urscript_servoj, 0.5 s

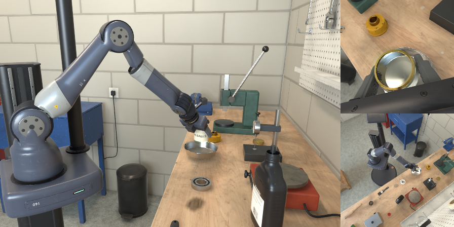R joints -80 52 79 -113 -19 -84, 104 648 106, -19 67 -71, 96 27 0, 62. Torso joints 582. Camera 926 -81 494, -80 54 -27, 56 83 0
servoj([-1.3979, 0.9024, 1.3737, -1.9788, -0.3386, -1.4695])
rq_move(110)
set_torso([0.582])

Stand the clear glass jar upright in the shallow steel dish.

servoj([-1.3979, 0.9487, 1.3734, -1.8525, -0.3230, -1.6028])
rq_move(133)
